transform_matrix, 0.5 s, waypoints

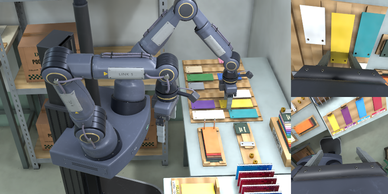R 358 -226 313, 0 0 -100, 0 -100 0, 110. L 472 341 12, 0 0 -100, 34 -94 0, 58. Base. Camera 651 -1148 1170, -29 74 -61, 94 34 -4
right matrix: 1.000 0.000 -0.002 0.358 0.000 -1.000 -0.001 -0.226 -0.002 0.001 -1.000 0.313; gripper: 0.110
left matrix: 0.939 0.345 0.000 0.472 0.345 -0.939 0.002 0.341 0.001 -0.002 -1.000 0.012; gripper: 0.058
base: 0.000 0.000 0.000

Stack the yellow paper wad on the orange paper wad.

right matrix: 1.000 0.000 -0.003 0.358 0.000 -1.000 -0.001 -0.226 -0.003 0.001 -1.000 0.313
left matrix: 0.953 0.303 -0.001 0.471 0.303 -0.953 0.002 0.336 0.000 -0.002 -1.000 0.024; gripper: 0.047
